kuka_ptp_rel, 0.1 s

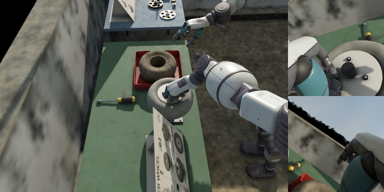R joints 132 79 -122 131 1 -36 91, 693 -282 258, 55 15 -82, 80 21 57, 58, tips 21 4 153, 21 111 154, 8 55 93. L joints 132 32 -119 112 53 -69 115, 746 46 175, 4 -12 -99, -94 -34 0, 0, tips 24 -45 133, 28 -69 135, 8 -56 78. Torso joints 425. Base. Camera 836 691 1043, 6 -60 -80, -100 -3 -4

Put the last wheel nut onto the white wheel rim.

R: GRIP(58.7)
L: PTP_REL {A1 0.84, A2 1.45, A3 -1.37, A4 -0.84, A5 1.58, A6 8.15, A7 -10.30}
